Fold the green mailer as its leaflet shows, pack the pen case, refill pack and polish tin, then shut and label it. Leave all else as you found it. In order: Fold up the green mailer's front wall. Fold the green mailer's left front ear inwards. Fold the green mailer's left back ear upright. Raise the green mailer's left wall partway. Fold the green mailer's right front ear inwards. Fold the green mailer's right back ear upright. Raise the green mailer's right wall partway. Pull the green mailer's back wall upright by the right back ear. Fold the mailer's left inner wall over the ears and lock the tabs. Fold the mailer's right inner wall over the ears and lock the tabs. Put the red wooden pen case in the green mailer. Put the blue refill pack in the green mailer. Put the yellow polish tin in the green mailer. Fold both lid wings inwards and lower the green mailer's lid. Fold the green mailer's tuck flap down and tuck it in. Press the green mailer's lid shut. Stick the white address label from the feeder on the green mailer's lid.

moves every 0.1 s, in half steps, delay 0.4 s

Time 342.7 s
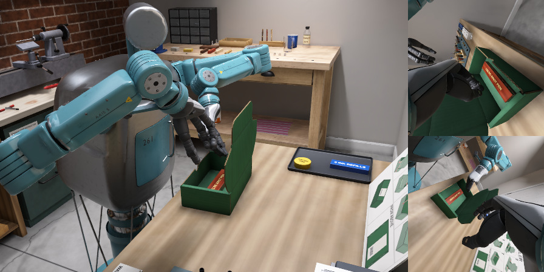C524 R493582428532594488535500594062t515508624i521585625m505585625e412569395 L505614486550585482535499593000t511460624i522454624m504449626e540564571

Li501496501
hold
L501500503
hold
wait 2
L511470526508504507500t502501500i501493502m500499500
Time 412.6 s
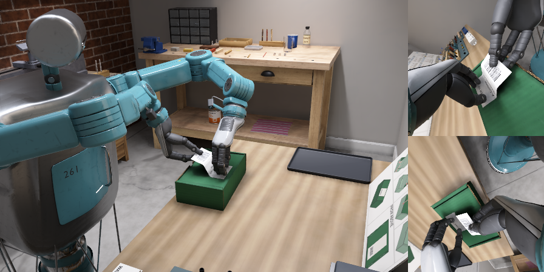C524 R488610480594533492467594508000t516542624i521553625m504553625e443559417 L506617473502600499535500594030t515475624i521431625m504431625e490566561

Li500499501
hold
Lt500500501
R504500501 Li500498500
hold
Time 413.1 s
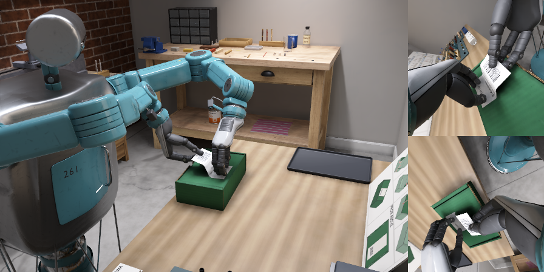C524 R488610480594533492467594508000t516542624i521553625m504553625e443559416 L506617473502600499535500594030t515476624i521431625m504431625e490566561

R502500501
Li499498500
Rt501509496i500493497
Rt500503499i500498499m500499499
Rt500499500i500501500m500501500
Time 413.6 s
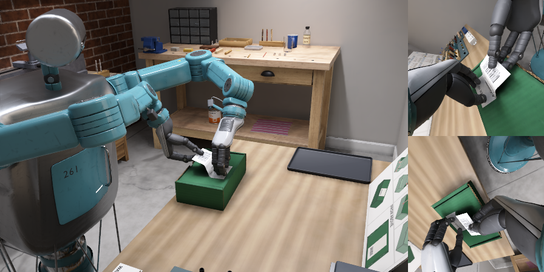C524 R489610480594533492467594508000t516542624i521553625m504553625e443559417 L506617473502600499535500594030t515476625i521432625m504431625e490566561

Rt500499500i499502500m500502500 Lt500501500
Rt500498500i500502500m500502500 Li501500501
Rt500498500i500503500m500502500
Rt500494500i500506500m500505500
Rt500492500i500510500m500507500 Li501500500
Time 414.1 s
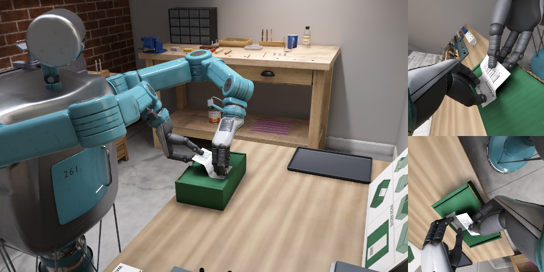C524 R489610480594533492467594508000t516541624i521553625m504553625e443559417 L506617473502600500535500594030t515475625i520430625m504431625e490566561

Ri500510500 Lt500500499
Ri500509500
Rm500501500
R501498498i500500501 Lt499500500
R501496498t499500500i500496501 Li500501500
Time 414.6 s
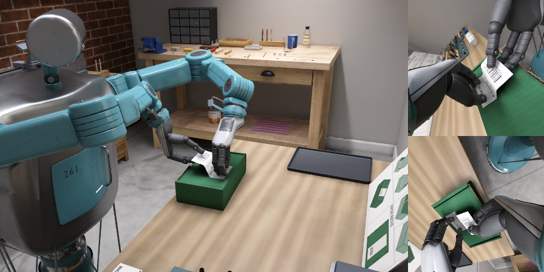C524 R489610480594533492467594508009t516535624i521559625m504560625e443559417 L506617473502600499535500594031t516476625i521430626m504431625e490566561

R500496500i500495500 Lt500496500i500504499m500501500
R500496500 Lt500492499i500506499m500502500
R491498501m500499500
R480500501 Lt500494499i500502500
R470500501 Lt500498500i500499500m500501500
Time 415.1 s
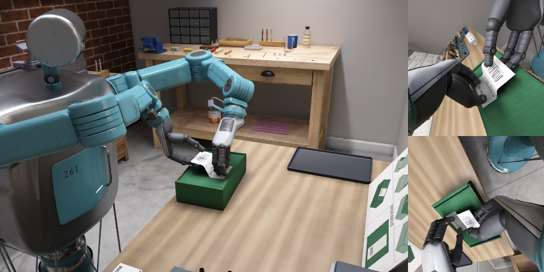C524 R489609480594533492467594508018t516532624i521566626m504563626e443559416 L506617473502600498535501594031t515476624i521430625m504431625e490566561

R464500499500500504500 Lt500501500i500497500
R461496474501500524500 Lt500502501
R463490445502500546500 L501510503t500503501i500497501m500500501
R489496434502498556500e490498438 Lt500504501
R521504440501498558500e492498460 Li500498501m500499501
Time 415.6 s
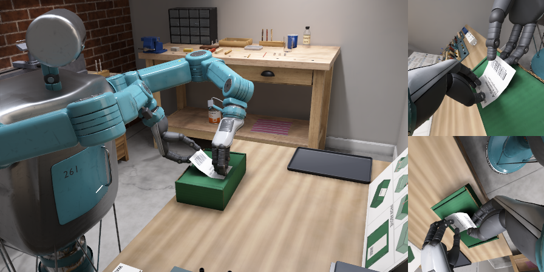C524 R485609480594533492467594508016t515532624i521562625m504562626e443558416 L506618473502600499535501594021t515470623i521436624m504432625e490566561

R539512449499500558500 Lt500504501
R541522456501500552500
R526532472503500531500
R511536489500500511500
R503524499 L492510505
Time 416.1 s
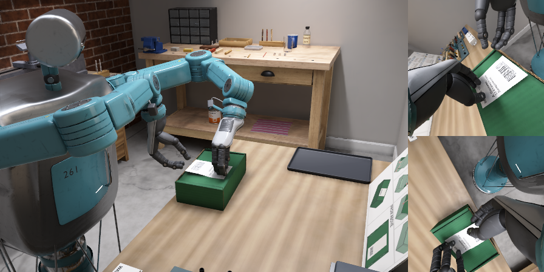C524 R479609468575566494434575509016t515532624i521562625m504562626e441558405 L506618473502600499535501594023t515471624i521434625m504432625e490566561

L481510510t500504500
Ri501504502 L471508514i500498500
Ri501505502 L464508516
Ri501507503 L459508518
L457508517
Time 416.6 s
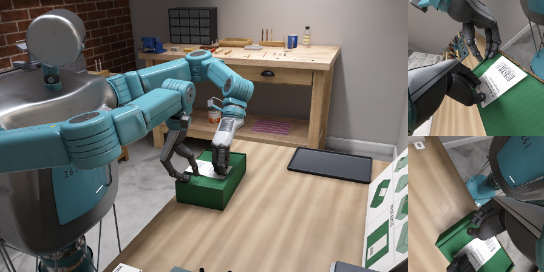C524 R483616461555583494417556509014t515532624i521559624m504562626e443564405 L505618473502600499535501594024t515472624i521433625m504432625e490566561

Ri500509503 L457506517t501499500
Ri500510502 L457506516t501498500i500501500e486494520
L462504515
Ri501511502 L466504515
Ri501511503 L477504510t500503501i500498500m500499500
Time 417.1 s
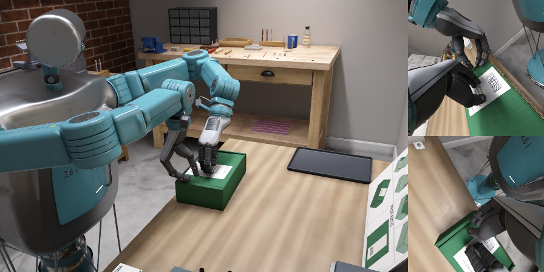C524 R483616461555583494417556509013t515532624i521558625m504562626e443564405 L496618477502600499535500594028t515475624i521432625m504432625e487567568

Ri501512503 L487502506
Ri501513503
Ri501514503 L497504501t500503501
Lt501503501
Ri501515503
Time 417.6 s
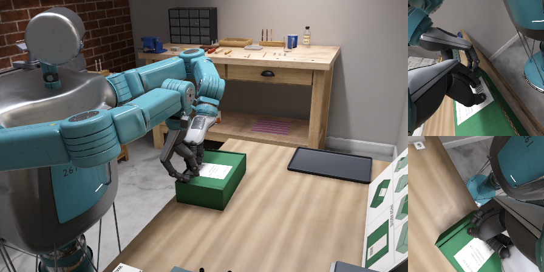C524 R484616461556583494418556509014t515532624i521559624m504562626e443563406 L486618481502600499535500594026t515473624i521432625m504432625e484567573

R503506499t500498500i501518503m500502500 L502500501t502506500i500498500m500497500
R503498499t500492500i501525502m500508500 L502488501t502513500i500492500m500491500
R501486498t500487500i501532500m500513500 L502470501t501520499i500487500m500486500
R499474497t500483500i500537498m500515500 L507452509t500517499i500483500m500484500
R498464495t500484500i500537495m500515500e494472498 L515442523t499510500m500488500
R494456489i500526495e488458491 L526450544t499503500e477494525
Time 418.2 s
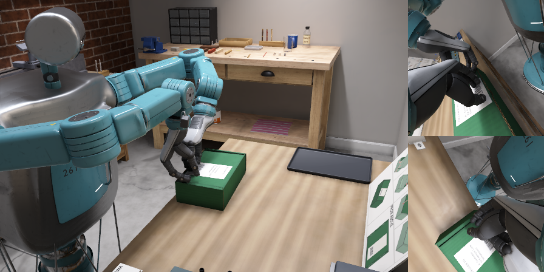C524 R484616461556583494418556509015t515531624i521560625m504563626e443563406 L485618481502600499535500594031t515476625i521430625m504430625e483566573

R488452482i500499500e484460481 L532460562
R480452475i500483504e484470475 L535464570
R477458472i500481504e481466471 L535468570
R477460470i500488502e474456473 L538468568
R476460469e475464471 L538468568
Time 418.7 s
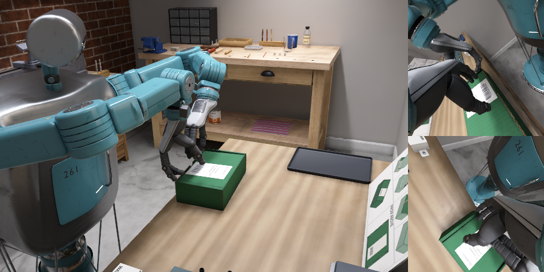C524 R483608460556583494418556509067t515511625i521604622m504583626e441557405 L489607486502600499535500594070t515496624i521411625m504411625e480565576

R474462468i500498500e476476467 L537468570
R477464472 L533468564
R485476483 L519480540
L508494514
hold
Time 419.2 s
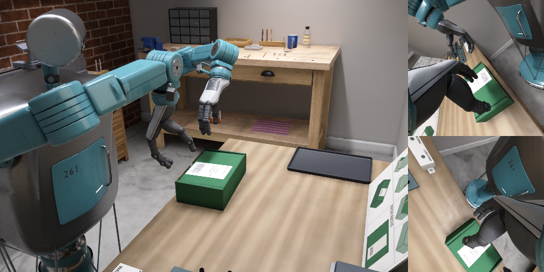C524 R477596452556583494418556509061t515509625i521586626m504584626e435547397 L499597505501600499535501594070t515496624i521411625m504411625e473567585

hold
hold
hold
hold
hold
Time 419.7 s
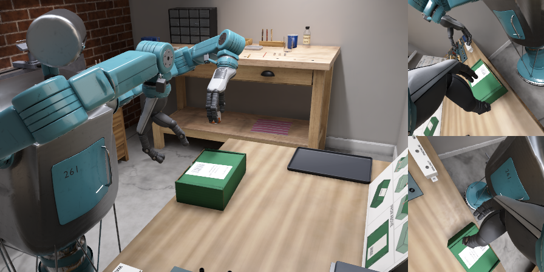C524 R474591448556583494418556509060t515509625i521585626m504584626e432545394 L503593514501600499535500594070t515496624i521411625m504411625e471567587

hold
hold
hold
hold
hold
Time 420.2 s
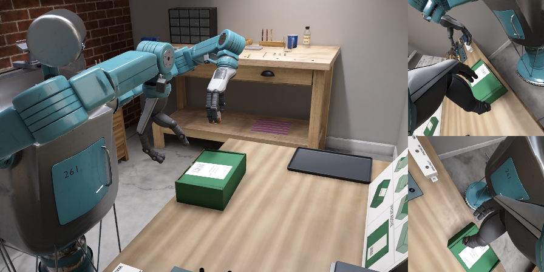C524 R474591448556583494418556509060t515509625i521585626m504584626e432545394 L503593514502600499535500594070t515496624i521411625m504411625e471567587

hold
hold
hold
hold
hold
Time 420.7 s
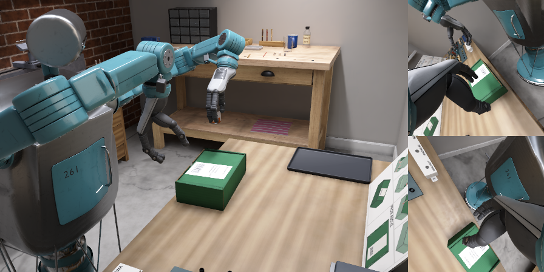C524 R474591448556583494418556509060t515509625i521585626m504584626e432545394 L503593514502600499535500594070t515496624i521411625m504411625e471567587

done
